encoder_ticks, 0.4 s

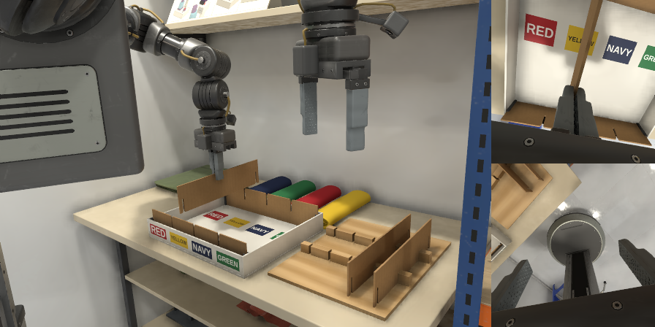R joints 135 1 -126 126 -38 19 -151, 382 -61 1151, 0 0 -100, 0 -100 0, 110. L joints 96 76 -122 120 -66 -12 -20, 348 478 956, 1 0 -100, 48 -88 1, 2. Torso joints 857. Base. Camera 113 -545 1259, 28 92 -26, 95 -31 -6
3580,2062,615,3485,1614,2265,333,110,3138,2911,664,3413,1296,1917,1822,2,857,0,0,2048

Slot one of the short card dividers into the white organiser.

3579,2061,614,3484,1614,2265,332,110,3127,2978,660,3407,1301,1907,1748,0,857,0,0,2048
